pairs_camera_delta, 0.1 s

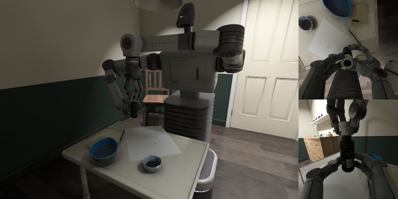R -74 62 732, 19 27 -95, -98 6 -18, 25, tips 0 -23 145, 12 20 146, -12 20 146. L -76 -12 706, 0 96 27, -71 -19 68, 19, tips 0 18 145, 12 -17 146, -12 -19 146. Camera 380, -1 -96 -27

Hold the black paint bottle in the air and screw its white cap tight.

R: position x=+0 y=+0 z=+0 grip=-15 thumb thumb_x=+0 thumb_y=+29 thumb_z=-13 index index_x=+0 index_y=-21 index_z=-9 middle middle_x=+0 middle_y=-21 middle_z=-9 | L: position x=+0 y=+3 z=+1 rotation rx=+0.0 ry=+0.0 rz=+0.1 grip=-15 thumb thumb_x=+0 thumb_y=-11 thumb_z=-4 index index_x=+0 index_y=+8 index_z=-3 middle middle_x=+0 middle_y=+9 middle_z=-3
